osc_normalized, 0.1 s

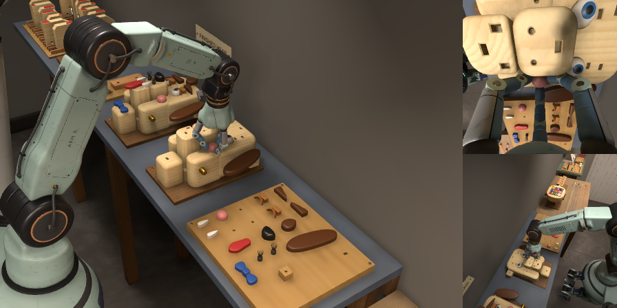R 453 159 106, -1 10 -99, 91 -41 -6, 22, tips 0 -22 146, 19 10 146, -12 7 146. Base. Camera -17 -933 957, 35 73 -59, 91 -42 2

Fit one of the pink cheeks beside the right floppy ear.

[-0.003, 0.004, -0.004, 0.000, 0.000, 0.000, 0.90, 0.000, 0.000, 0.000, 0.000, 0.000, 0.000, 0.000, 0.000, 0.000, 0.000, 0.000, 0.000]
